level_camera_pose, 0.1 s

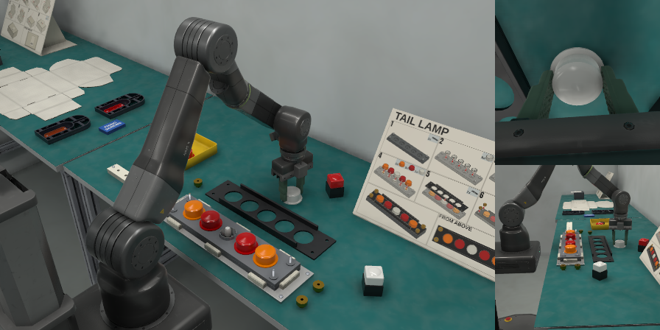R 106 877 1171, 0 100 0, 81 0 59, 48. Base. Camera 902, -1 55 83, 100 2 0
R526719543500600500581500559048 B500500500

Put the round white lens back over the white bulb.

R526712542500600500580500560043
